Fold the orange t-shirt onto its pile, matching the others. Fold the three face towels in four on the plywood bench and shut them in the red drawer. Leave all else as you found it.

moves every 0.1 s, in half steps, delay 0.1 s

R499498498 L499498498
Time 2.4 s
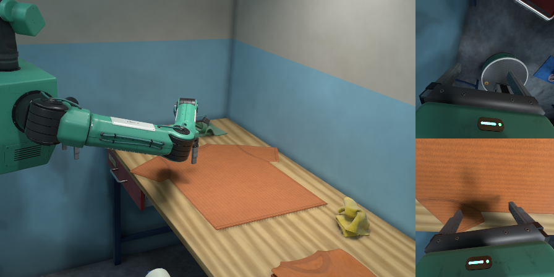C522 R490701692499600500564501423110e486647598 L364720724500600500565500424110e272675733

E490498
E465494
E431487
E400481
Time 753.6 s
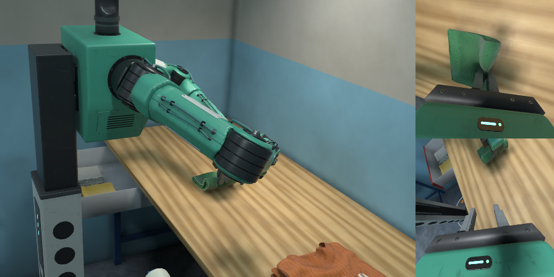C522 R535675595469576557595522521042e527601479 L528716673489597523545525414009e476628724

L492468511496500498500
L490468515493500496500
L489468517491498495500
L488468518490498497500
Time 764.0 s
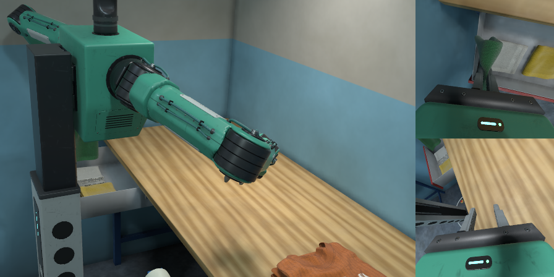C522 R535674595470577557595522521042e528602479 L368708758494599512547513413009e324578724

hold
hold
L498498499
hold
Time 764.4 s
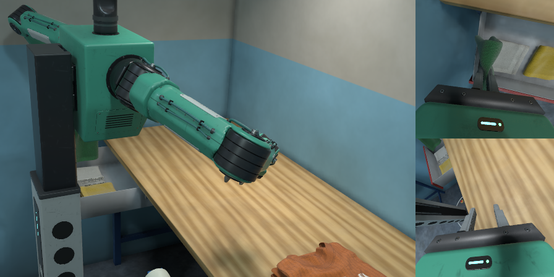C522 R535675595470577557595522521042e528601479 L368709758493599512547514413009e325578725

hold
hold
hold
hold
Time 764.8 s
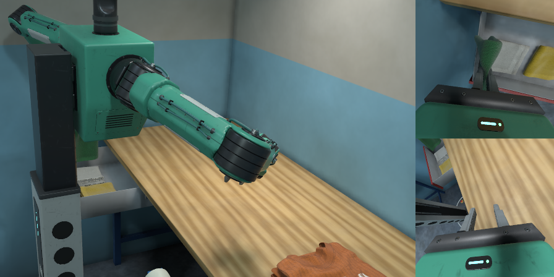C522 R535675596469577557595522521042e528601479 L368709758493599512547514413009e325578725

hold
hold
hold
hold
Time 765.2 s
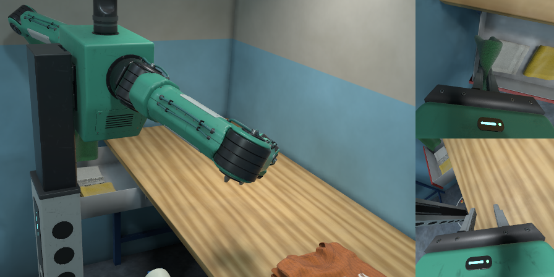C522 R535675595470577557595522521042e528601479 L368709758493599512547514413009e325578725

hold
hold
hold
hold
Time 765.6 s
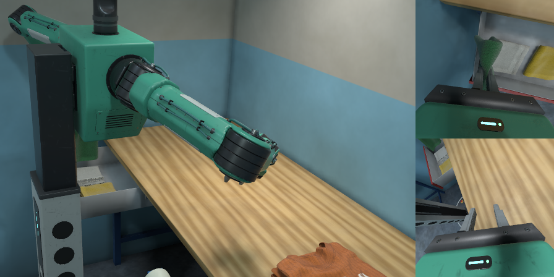C522 R535675595470577557595522521042e528601479 L368709758493599512547514413009e325578725

hold
hold
hold
hold
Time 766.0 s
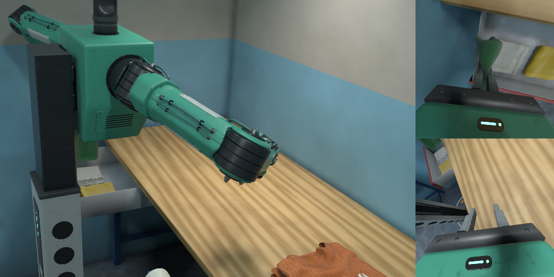C522 R535675595469577557595522521042e528601479 L368709758493599512547514413009e325578725

hold
hold
L498512499505500503500
L496524500509500505500
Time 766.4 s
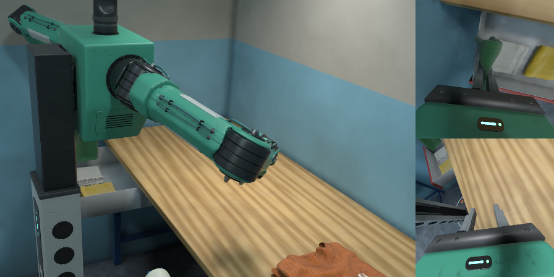C522 R535675595470577557595522521042e528601479 L368709758493599513547515413009e325578725

L496530503510500503500
L494528503510500503500
L495528502509500505500e521512528
L496528500509500505500e532508538
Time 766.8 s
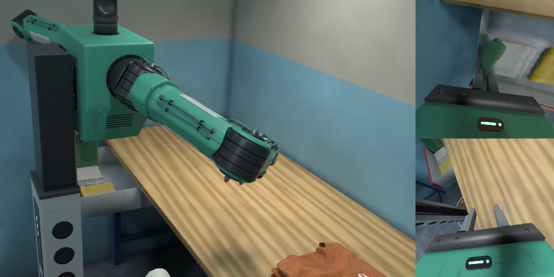C522 R535675596470577557595522521042e528601479 L367716759490598519546521414009e326583728

L500522491511500506500e527512530
L507512483512500507500e516516518
L508508477512500507500e511518513
L508508477512500507500e518512521
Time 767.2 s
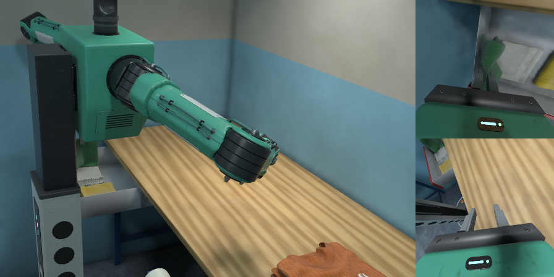C522 R535675596469577557595522521042e528602479 L368720757486596526545530415009e332585734

L509508480512500507500e534508534
L510510481511500506500e550508545
L510512478511498506500e562510549
L512512474512498507500e569516553
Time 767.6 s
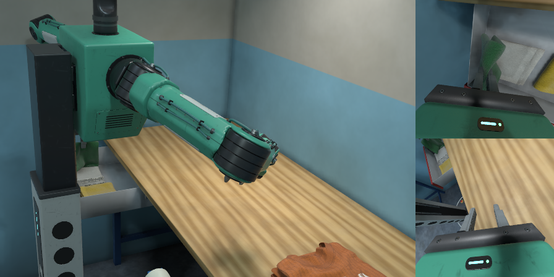C522 R535675595470577557595522521042e528601479 L370722753483593534543538418009e339588741

L513514473512500507500
L512514474512500507500
L510514473512500507500
L511514476511500506500
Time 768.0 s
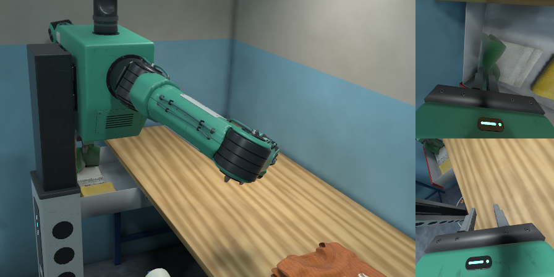C522 R535675595470577557595522521042e528601479 L373726747478589541542547422009e354593751

L507508483507500504500e535526515
L501502494e508512502
Le500502500
hold
